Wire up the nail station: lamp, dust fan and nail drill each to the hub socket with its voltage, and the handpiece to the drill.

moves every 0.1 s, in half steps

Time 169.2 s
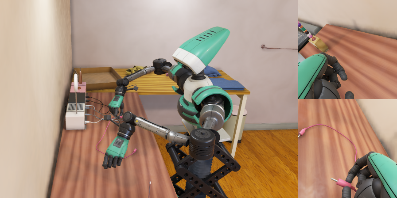C523 R465699650514599492450500413000t517535606i519555608m507545563r490543556l479542551e525640733 L465691515484598506534500594012t517472607i518434608m506457574r490459566l478461559e555642490

R489494560502566499500
R487494561502566499500
R487494561500566500500
R490494561501566502500
R490496561501566502500
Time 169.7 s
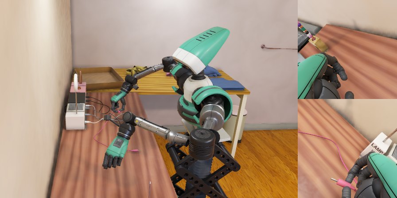C523 R461698666507599485410500456000t517535606i519555608m507545563r490543556l479542551e541637739 L465692515484598506535500594012t517472607i518434608m506457574r490459566l478461559e555642490

R490496561500568500500
R489496560500568500500
R489496560502566499500
R489496560502566499500
R489496560502568499500
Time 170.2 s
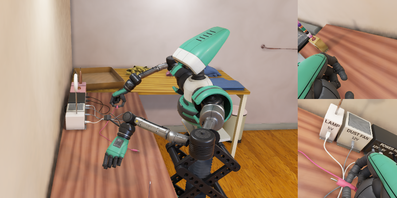C523 R458697682498599484401500515000t517535606i519555608m507545563r490543556l479542551e548635740 L465692515484598506534500594012t517472607i518434608m506457574r490459566l478461559e555642490

R489496560501568502500
R489496560501566502500
R489498560502566499500
R489498560502568499500
R487498558502568499500
